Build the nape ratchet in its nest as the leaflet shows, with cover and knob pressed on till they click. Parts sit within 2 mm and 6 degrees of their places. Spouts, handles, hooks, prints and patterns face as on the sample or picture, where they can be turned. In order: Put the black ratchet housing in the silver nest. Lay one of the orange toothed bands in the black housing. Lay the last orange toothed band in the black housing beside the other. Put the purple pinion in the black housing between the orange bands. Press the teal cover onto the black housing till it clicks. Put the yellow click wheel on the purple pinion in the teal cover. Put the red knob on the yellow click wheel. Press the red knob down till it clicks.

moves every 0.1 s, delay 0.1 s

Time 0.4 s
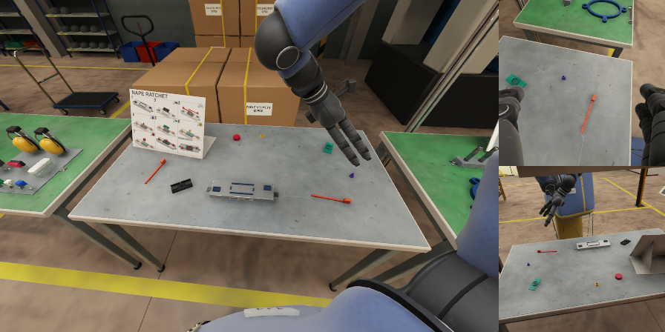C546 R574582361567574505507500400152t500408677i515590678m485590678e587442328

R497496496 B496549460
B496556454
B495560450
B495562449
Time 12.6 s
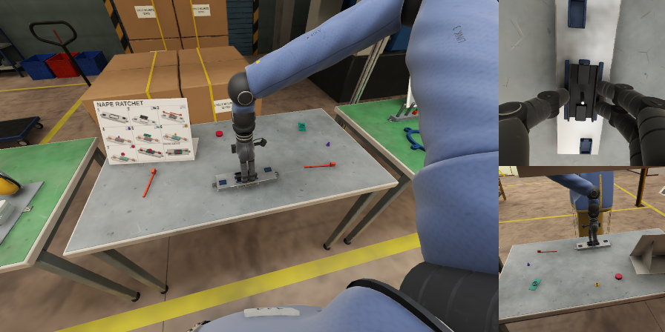C546 R498641379500600498523498403035t500471677i515529678m485529678e592501371

R500495499t500498500i500503500m500503500
R499491499t500497500i500504500m500504500
R497486499t500495500i500504500m500504500
R488482500500502500500
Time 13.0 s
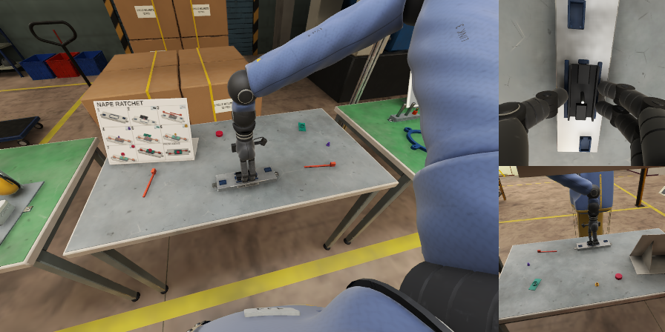C546 R498640379500600498524498403040t500469677i515532678m485532678e592500370

R476481501500505500500
R461486503500509499500e467496506
R451493504501514499500e456500509
R446497504501519500500e454506510
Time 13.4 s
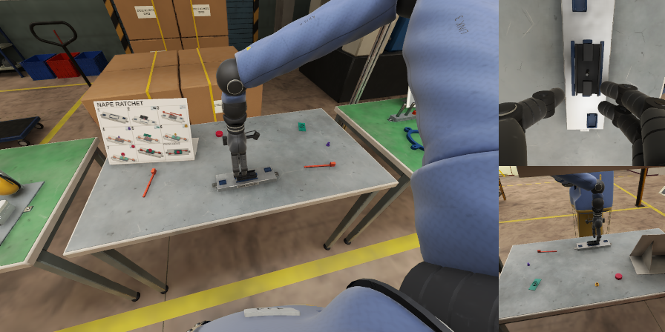C546 R488633380500600498516498401047t500465677i515534678m485534678e584497371

R445498504501523500500e455511510
R446499504501527500500e455514509
R446499504501529500500e455515507
R446498504501530500500e456517506
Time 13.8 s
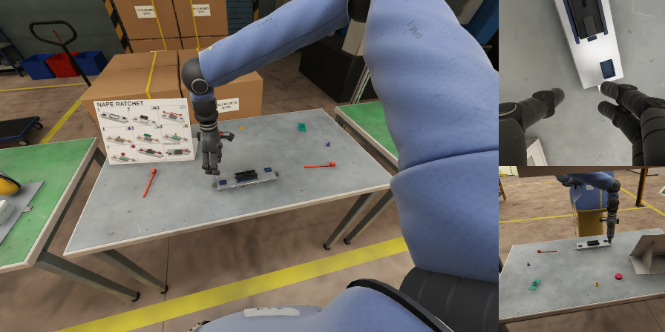C546 R465633382500600498481498402047t500464677i515534678m485534678e563500375

R445499504501531500500e455517504
R445499504501531500500e454517502
R445499504501531501500e455517500
R446499504501531501500
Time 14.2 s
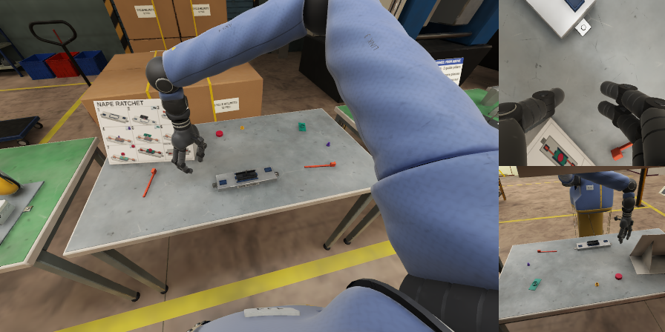C546 R444632384500600498444499417047t500464677i515534678m485534678e542506376

R446499504501531500500
R446500504501530500500e450517493
R445500504502529500500e447506486
R449501504502526500500e450505484
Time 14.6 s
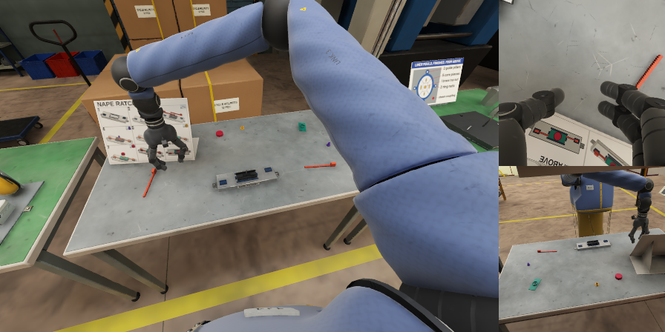C546 R417632387499600498410499457047t500464677i515535678m485534678e521514374

R454504503501522501500e456514487
R465509502501517501500e467519491
R476513502501512501500e476519494
R488511501501507501500
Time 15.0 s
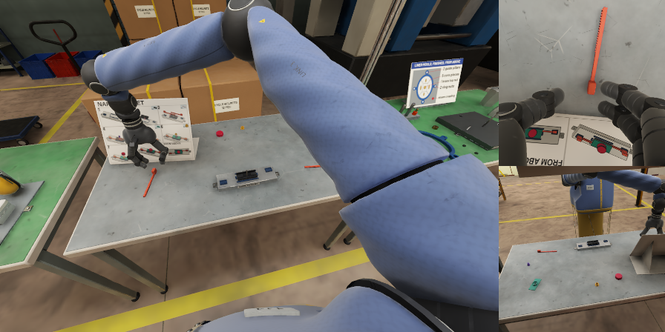C546 R399634389499600499401499488047t500464677i515535678m485535678e502518369

R496507500
R500504499
R500501499
R500500499
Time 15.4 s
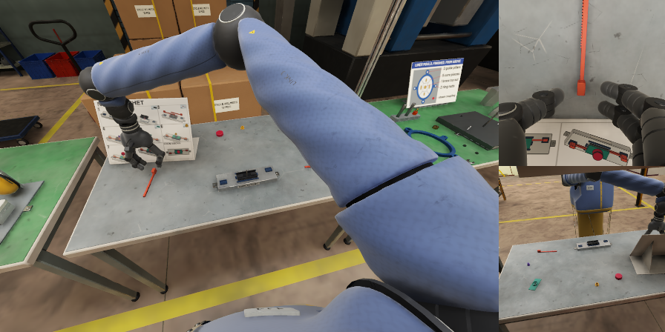C546 R394639389499600500400499497047t500464677i515535678m485535678e499521368

hold
hold
R500498499500501500500
hold
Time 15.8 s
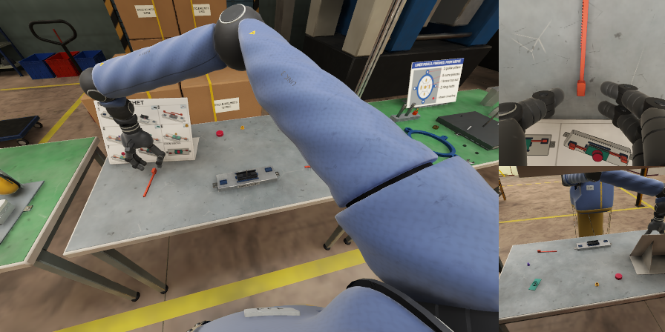C546 R394639389498600500400498497047t500464677i515535678m485535678e499522368

hold
R500503499t500505500i500496500m500496500
R500507499500499500500t500506500i500495500m500495500
R500512498i500495500m500495500
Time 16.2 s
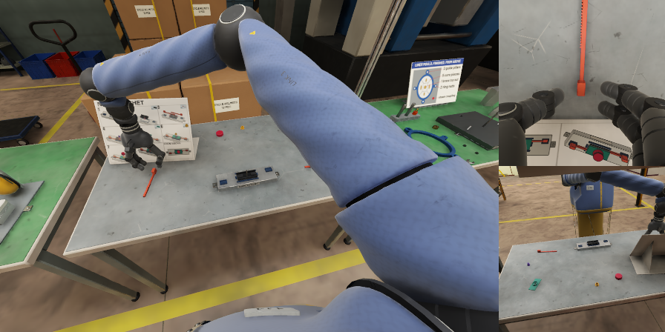C546 R394639389498600500400498498046t500465677i515534678m485534678e499522368

R500514498t500506500i500495500m500495500
R500511499t500506500i500495500m500495500
R500506499t500506500i500495500m500495500
R500502499501500500500t500506500i500495500m500495500
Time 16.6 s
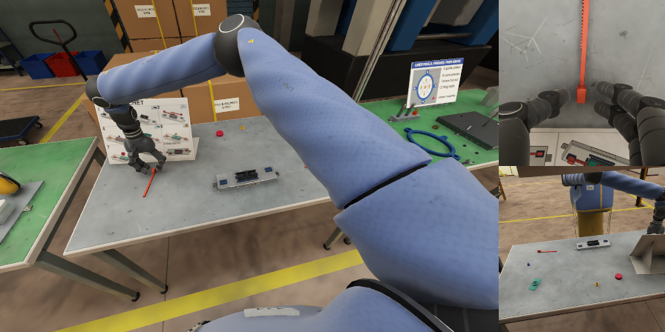C546 R394645389498600499400498497032t500473677i515528678m485528678e498526369

Rt500506500i500495500m500495500
Rt500506500i500495500m500495500
Rt500506500i500495500m500495500
Rt500505500i500495500m500495500
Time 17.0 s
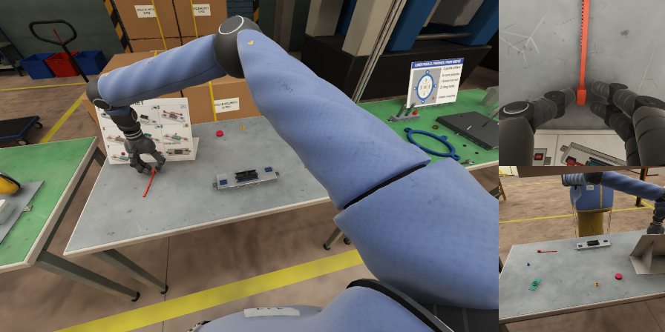C546 R394646389498600500400498497020t500479677i515523678m485523678e498526369

Rt500506500i500495500m500495500
Rt500506500i500495500m500495500
Rt500501500i500499500m500499500
Rt500505497i500496498m500496498
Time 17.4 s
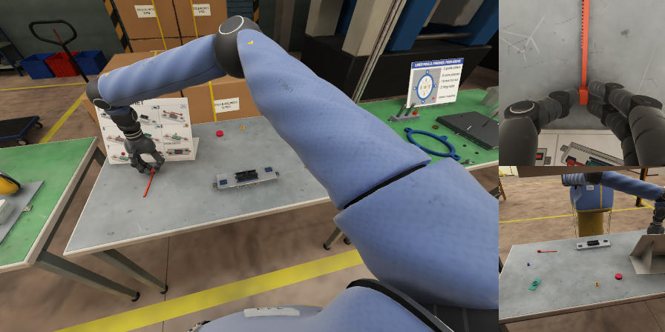C546 R394646389498600500400498497009t500485677i515517679m485518679e498526369

Rt500510494i500492496m500492496
Rt500514493i500489495m500489495
Ri500490496m500490496
hold
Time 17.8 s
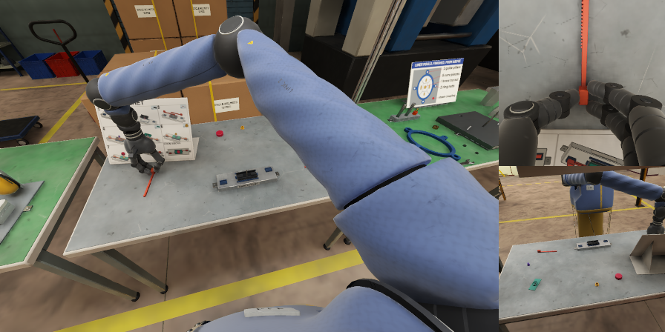C546 R394646389498600500400498497007t500487676i515516678m485516678e498526369

hold
R500493499
R501485498500499500500
R505474495500495500500
R511467489500491500500e512475500
